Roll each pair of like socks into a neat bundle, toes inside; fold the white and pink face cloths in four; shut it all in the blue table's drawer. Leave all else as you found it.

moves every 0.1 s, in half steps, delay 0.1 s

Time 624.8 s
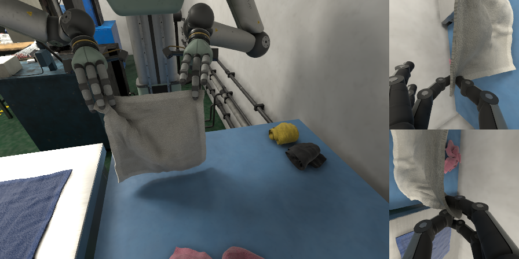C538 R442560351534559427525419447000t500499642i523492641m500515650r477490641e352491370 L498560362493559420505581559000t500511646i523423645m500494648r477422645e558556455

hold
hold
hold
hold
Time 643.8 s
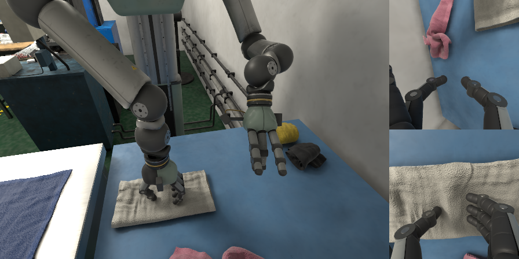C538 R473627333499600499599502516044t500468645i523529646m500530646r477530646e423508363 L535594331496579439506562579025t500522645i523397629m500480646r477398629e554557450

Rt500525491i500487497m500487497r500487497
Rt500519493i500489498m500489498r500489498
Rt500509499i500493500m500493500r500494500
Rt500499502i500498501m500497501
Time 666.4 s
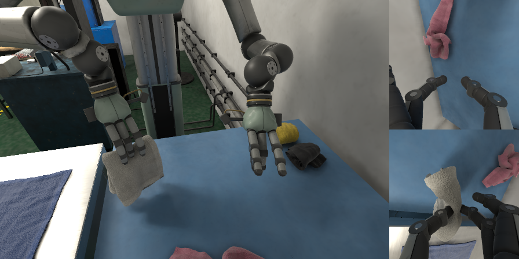C538 R453589343522593470555463425007t500491644i523541646m500515648r477541646e364521373 L535594331496579439506562579025t500522645i523397629m500480646r477398629e554557450

hold
hold
hold
hold
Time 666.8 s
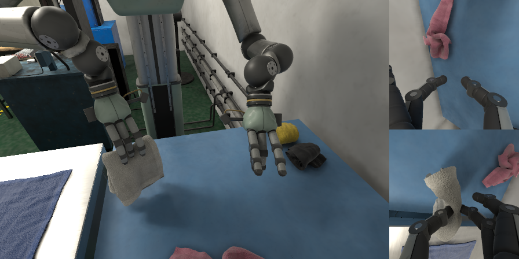C538 R453589343522593470555463425007t500491644i523541646m500515648r477541646e364521373 L535594331496579439506562579025t500522645i523397629m500480646r477398629e554557450

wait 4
Ri500497500r500497500
Ri500490501r500490501
hold
Ri500490501r500491501
Ri500490500r500490500
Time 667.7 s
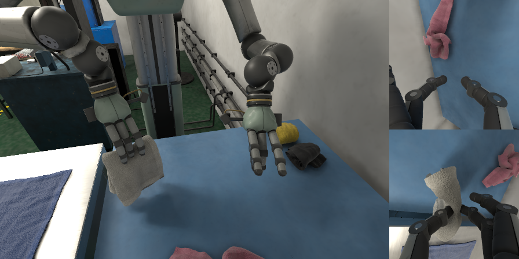C538 R453589343522593470555463425007t500491644i523533647m500515648r477533647e364521373 L535594331496579439506562579025t500522645i523397629m500480646r477398629e554557450

Ri500490499r500490499
Ri500490499r500490499
hold
hold
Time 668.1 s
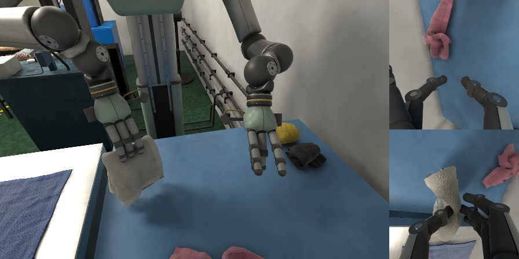C538 R453589343522593470555463425007t500491644i523522647m500515648r477522647e364521373 L535594331496579439506562579025t500522645i523397629m500480646r477398629e554557450

hold
hold
R499498502497484505500e501478488
R502498501494470509500
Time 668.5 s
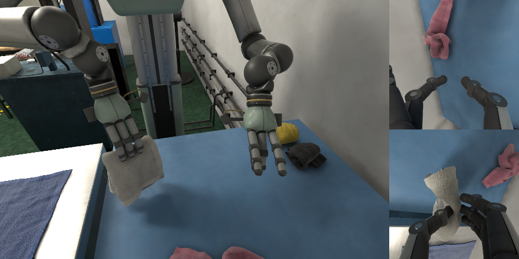C538 R453589343522593470559463428007t500490644i523519646m500515648r477520646e364519372 L535594331496579439506562579025t500522645i523397629m500480646r477398629e554557450

R502498499493466511500e506478487
R502500501494466513500
R502498501492466512500
R501498502492466512500
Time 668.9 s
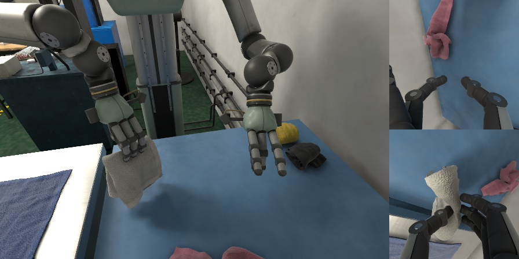C538 R453589342521593471578466447007t500491644i523519646m500515648r477520646e365516370 L535594331496579439506562579025t500522645i523397629m500480646r477398629e554557450

R502496501492466512500
R500498500492466512500
R502500501492466512500
R502498501493466511500
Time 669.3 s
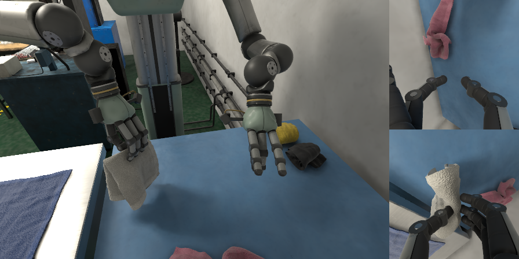C538 R454589342519594471592472471007t500491644i523519646m500515648r477520646e367514369 L535594331496579439506562579025t500522645i523397629m500480646r477398629e554557450

R502496501493466511500
R500498500492466512500
R500498500492466512500
R500498500492466512500
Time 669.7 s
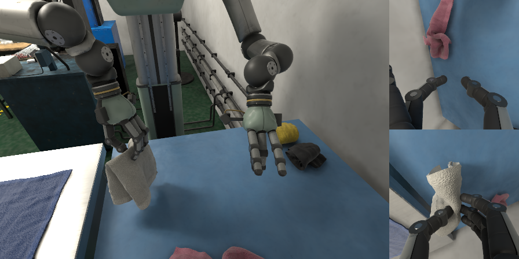C538 R454589341519594471598480497007t500491644i523519646m500515648r477520646e368513367 L535594331496579439506562579025t500522645i523397629m500480646r477398629e554557450

R502498501492466512500
R502498501492466512500
R502498501492466512500
R502498501492464512500e511486491
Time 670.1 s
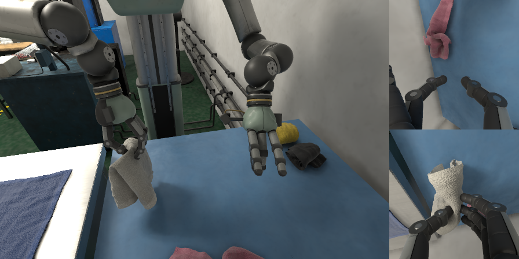C538 R454589341517594470597490523007t500491644i523519646m500515648r477520646e369511366 L535594331496579439506562579025t500522645i523397629m500480646r477398629e554557450

R502498501492464512500
R502500501491466512500
R499500502491468512500
R499500502491466512500
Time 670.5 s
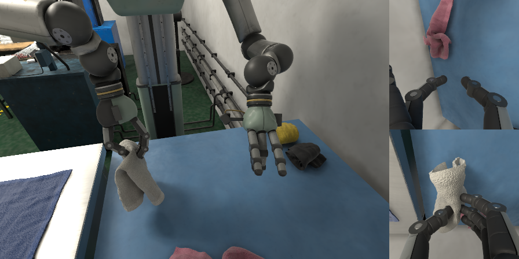C538 R455590340516594469588501547007t500491644i523519646m500515648r477520646e371509365 L535594331496579439506562579025t500522645i523397629m500480646r477398629e554557450

R499500502491466512500
R499500502491466512500
R501500502491466512500
R501500502491466512500
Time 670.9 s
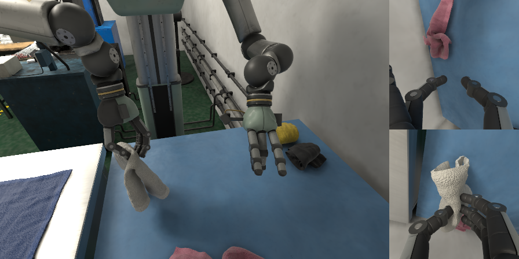C538 R455590340516593467572512568007t500491644i523519646m500515648r477520646e371508364 L535594331496579439506562579025t500522645i523397629m500480646r477398629e554557450

R499500502491468512500
R499500502491468512500
R499502502488466513500
R501500502489466511500e503486495
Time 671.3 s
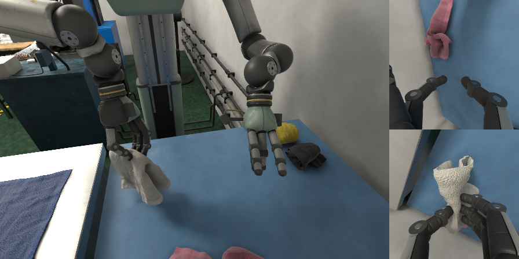C538 R455590340515592464552524582007t500491644i523519646m500515648r477520646e372507364 L535594331496579439506562579025t500522645i523397629m500480646r477398629e554557450

R501500502491466512500
R500500500491466512500e499502502
R499502502491468512500
R498500501491466512500
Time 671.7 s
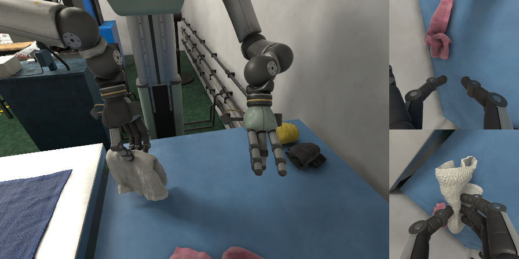C538 R455591340516591461527533590007t500491644i523519646m500515648r477520646e372506363 L535594331496579439506562579025t500522645i523397629m500480646r477398629e554557450

R499498502491466512500
R499500502491466512500
R501502502490466514500
R500500500489466511500
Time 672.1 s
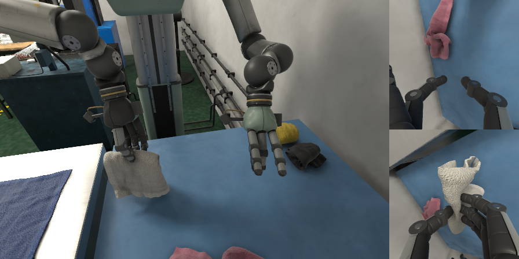C538 R456591340518590460500541591007t500491644i523519646m500515648r477520646e371504363 L535594331496579439506562579025t500522645i523397629m500480646r477398629e554557450

R499500502489468511500
R499502502491470512500
R498508506487474509500
R497516510484480504500
